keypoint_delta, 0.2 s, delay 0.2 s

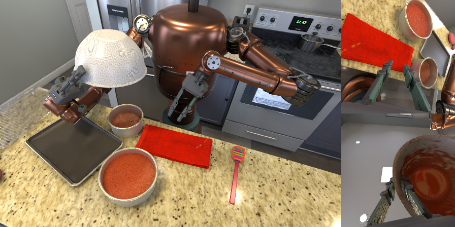R -259 327 518, 67 -72 -19, 50 24 83, 18. L 49 576 592, -47 83 -31, -88 -41 24, 37. Camera 712, 3 70 72, 100 -4 0

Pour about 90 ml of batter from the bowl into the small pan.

R491488505483484520473480484 L500500500
